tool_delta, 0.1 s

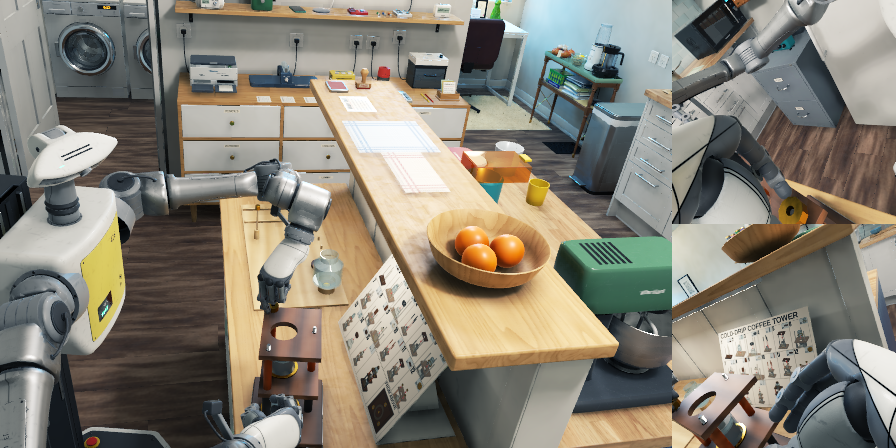R -57 798 721, -27 50 82, 95 0 31, 19, tips 16 33 134, 25 69 135, 6 68 135, -11 69 131. L -70 807 1022, 0 100 2, 48 -1 88, 16, tips 15 -28 134, 17 -73 136, 7 -48 68, -11 -46 60. Base. Camera 1888, 4 50 86, 100 -8 0

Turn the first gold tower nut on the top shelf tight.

R499500500500500500501t500500500i500500500m500500500r500500500 L501499500502499443502t499501500i500497500m500502508r500503507 B500500500
